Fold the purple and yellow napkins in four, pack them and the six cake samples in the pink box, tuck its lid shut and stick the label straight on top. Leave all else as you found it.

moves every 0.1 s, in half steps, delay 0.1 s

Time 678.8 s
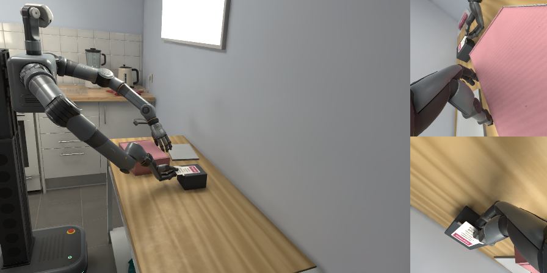C519 R480654560592501540499600499000t517541623i524553625m506553624r487549621e383574499 L454654640523595520441497580086t517505624i528402624m506402625r483402621e359570683

R501490502497500507500
R501488502495500511500
R503488501495500511500
R504488502495500511500
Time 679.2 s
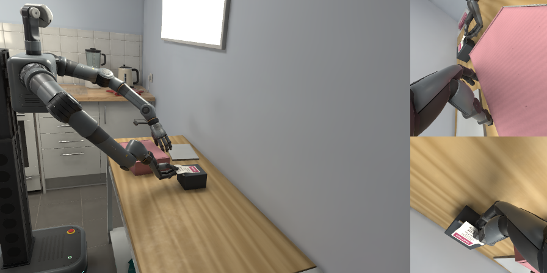C519 R480652560591506540494600498000t516541623i524552625m506553624r487548621e385569500 L454654640523595520441497580087t517505624i528402624m506402625r483402621e359570683

R504488502495500511500
R504486502495500511500
R504486502495500511500 Li500500501
R504486502495500511500
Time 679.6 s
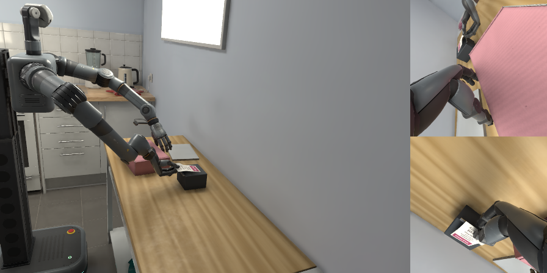C519 R481650560591515540487599494000t516541623i524552625m506553625r487548621e389561502 L454654640523595520441497580087t517505624i528402624m506402625r483402621e359570683

R503484501493500512500
R503484501494502513500
R504484502494502513500 Li500501500
R504486502493500512500
